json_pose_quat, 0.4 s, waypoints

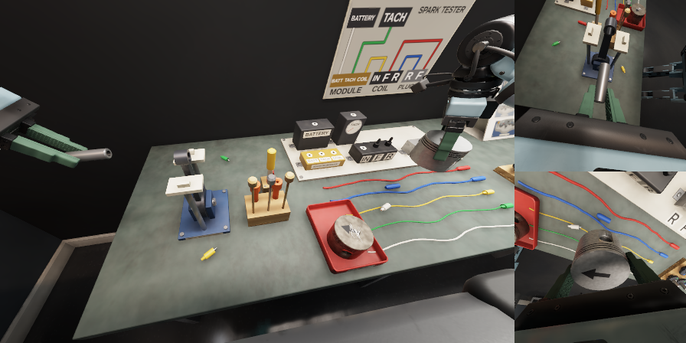R 479 -518 207, -20 -15 -97, 65 -76 -1, 89. L 503 284 262, 1 -64 -77, -100 -1 -1, 19. Base. Head -9 46. Camera 214 -13 469, 68 -11 -72, -15 -99 0
{"right": {"position": [0.479, -0.518, 0.207], "rotation": [0.039, 0.931, 0.343, -0.120], "gripper": 0.089}, "left": {"position": [0.503, 0.284, 0.262], "rotation": [0.238, 0.668, -0.660, 0.246], "gripper": 0.019}, "base": [0.000, 0.000, 0.000], "head": [-0.155, 0.807]}

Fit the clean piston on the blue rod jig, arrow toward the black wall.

{"right": {"position": [0.507, -0.377, 0.236], "rotation": [0.016, 0.982, 0.139, -0.126], "gripper": 0.079}, "left": {"position": [0.503, 0.285, 0.263], "rotation": [0.238, 0.668, -0.660, 0.247], "gripper": 0.000}, "head": [-0.154, 0.806]}
